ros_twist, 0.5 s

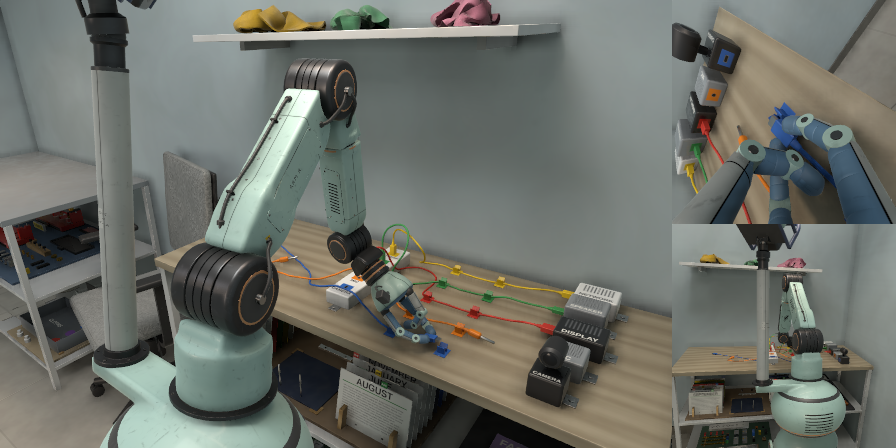R 339 -148 32, 1 -77 -64, 1 64 -77, 19, tips 0 25 101, 13 -1 145, -15 1 146. Base. Camera -431 -518 622, 73 57 -37, 60 -80 -3

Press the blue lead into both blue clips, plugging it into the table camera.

twist: {linear: {x: 0.001, y: -0.131, z: 0.004}, angular: {x: -0.01, y: 0.01, z: 0.00}}
gripper: {position: 0.005}
thumb: {thumb_x: 0.000, thumb_y: 0.003, thumb_z: 0.000}
index: {index_x: 0.000, index_y: 0.000, index_z: 0.000}
middle: {middle_x: 0.000, middle_y: 0.000, middle_z: 0.000}
cmd_vel: {linear: {x: 0.000, y: 0.000}, angular: {z: 0.000}}
